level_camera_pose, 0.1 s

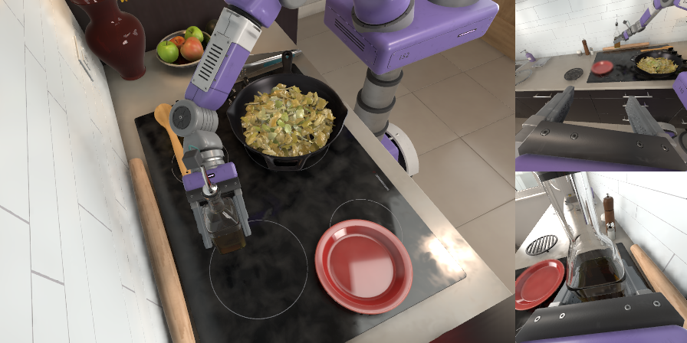R -89 526 210, 26 42 -87, -96 0 -29, 61. L 649 348 531, -75 38 -53, -43 33 84, 94. Camera 670, -5 84 55, 100 7 0
R478632302526542413404500471061 L662587383425538447457533584094

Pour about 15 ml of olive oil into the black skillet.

R478631303527542413405499470051
